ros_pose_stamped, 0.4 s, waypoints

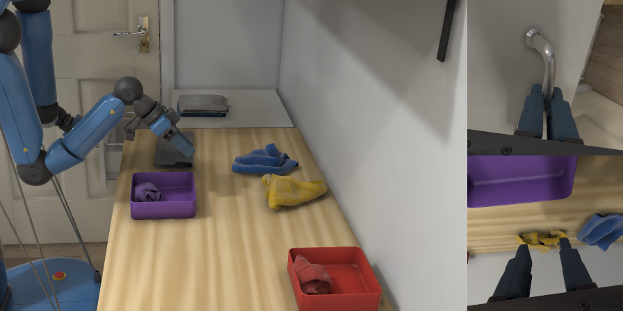R 528 -197 927, 67 -1 -74, -6 100 -6, 36. L 208 514 635, 79 -2 -61, -61 2 -79, 12. Base. Camera 453 -1630 1590, 13 89 -43, 99 -12 3
right_pose: {position: {x: 0.5282, y: -0.1971, z: 0.9273}, orientation: {x: -0.037, y: 0.932, z: -0.017, w: 0.361}}
right_gripper: {position: 0.0364}
left_pose: {position: {x: 0.2076, y: 0.5144, z: 0.6352}, orientation: {x: -0.626, y: 0.643, z: -0.314, w: 0.309}}
left_gripper: {position: 0.0117}
base: {forward: 0.0000, left: 0.0000, turn_left: 0.000}

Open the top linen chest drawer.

right_pose: {position: {x: 0.5278, y: -0.1972, z: 0.9276}, orientation: {x: -0.037, y: 0.931, z: -0.018, w: 0.362}}
left_pose: {position: {x: 0.2066, y: 0.5153, z: 0.6360}, orientation: {x: -0.630, y: 0.642, z: -0.312, w: 0.307}}
left_gripper: {position: 0.0267}
base: {forward: 0.0001, left: -0.0005, turn_left: 0.000}
